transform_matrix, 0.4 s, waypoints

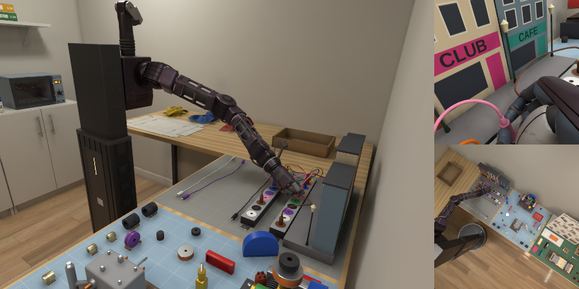R 113 -821 47, 45 -64 -63, -83 -56 -2, 1, tips 14 29 90, 15 49 92, 6 38 52, -9 36 47, -19 35 42. Base. Camera -678 -1055 490, 75 56 -35, 61 -79 3
matrix: 0.340 -0.827 0.447 0.113 -0.529 -0.561 -0.636 -0.821 0.778 -0.021 -0.628 0.047; gripper: 0.001; thumb: 0.014 0.029 0.090; index: 0.015 0.049 0.092; middle: 0.006 0.038 0.052; ring: -0.009 0.036 0.047; little: -0.019 0.035 0.042
base: 0.000 0.000 0.000

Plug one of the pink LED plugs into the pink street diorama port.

matrix: 0.339 -0.827 0.448 0.113 -0.530 -0.561 -0.636 -0.821 0.778 -0.021 -0.629 0.043; gripper: 0.000; thumb: 0.016 0.038 0.086; index: 0.017 0.039 0.087; little: -0.018 0.035 0.042
